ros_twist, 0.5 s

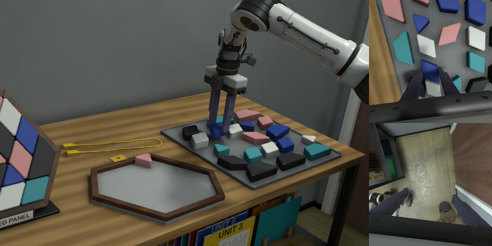R 483 -473 226, 0 0 -100, 0 -100 0, 128. L 501 375 54, 0 0 -100, -95 -32 0, 46. Base. Camera -821 1101 692, 83 -39 -39, -37 -92 11

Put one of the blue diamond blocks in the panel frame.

right_twist: {linear: {x: 0.000, y: 0.000, z: 0.000}, angular: {x: 0.00, y: 0.00, z: 0.00}}
right_gripper: {position: 0.128}
left_twist: {linear: {x: -0.096, y: 0.103, z: 0.051}, angular: {x: 0.01, y: 0.00, z: 0.61}}
left_gripper: {position: 0.036}
cmd_vel: {linear: {x: 0.000, y: 0.000}, angular: {z: 0.000}}
